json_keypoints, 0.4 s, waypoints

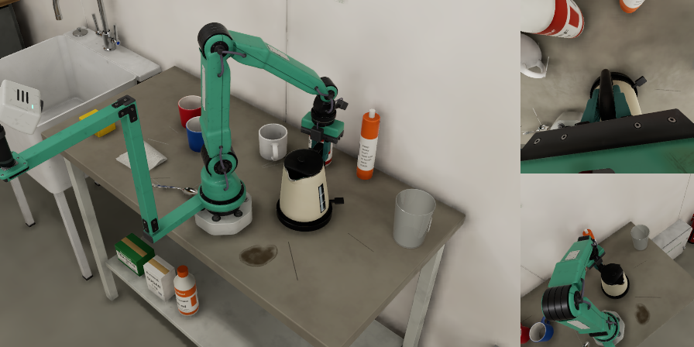R 149 257 1100, -1 -1 -100, 98 21 -1, 22. Camera 939 -808 2152, -53 55 -65, 73 68 -2
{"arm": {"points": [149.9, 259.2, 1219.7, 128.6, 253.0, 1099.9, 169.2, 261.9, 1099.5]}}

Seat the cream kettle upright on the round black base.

{"arm": {"points": [145.6, 273.3, 1204.0, 135.9, 270.6, 1084.1, 155.4, 274.9, 1084.0]}}
